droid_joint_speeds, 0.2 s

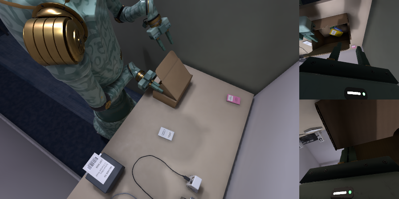R joints 2 2 -60 80 -39 -123 151, 339 -124 97, 76 -65 -11, 65 75 7, 2. L joints 20 22 -41 132 57 -114 31, 388 71 227, 49 -31 -82, 80 54 27, 46. Torso joints 445. Base. Camera 227 -551 765, 5 49 -87, 99 -10 1

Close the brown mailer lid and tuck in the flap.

[0.00, 0.00, 0.00, 0.00, 0.00, 0.00, 0.00, 1.00, 0.72, -0.24, -0.25, -0.19, 1.08, -0.85, -0.20, 0.58, 0.000, 0.000, 0.000, 0.00]
